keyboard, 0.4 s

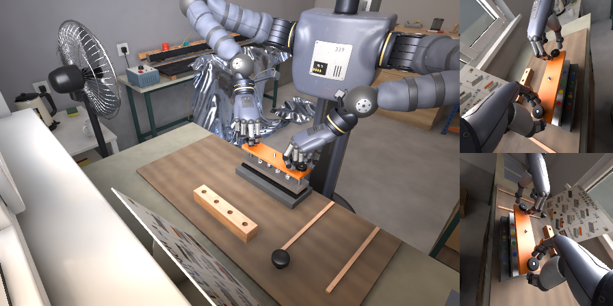R 62 458 743, 0 100 1, 13 1 -99, 34, tips 15 22 124, 24 71 125, 6 71 125, -10 41 65, -22 39 59. L 193 459 606, 0 100 0, 100 0 -8, 33, tips 15 -23 124, 23 -71 125, 6 -71 126, -10 -41 64, -21 -39 58. Base. Camera 596, -1 57 82, 100 1 0

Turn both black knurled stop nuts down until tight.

R> s1 q19 ring 0 -1 1 L> a1 w1 q19 ring 0 1 1 little -1 0 1
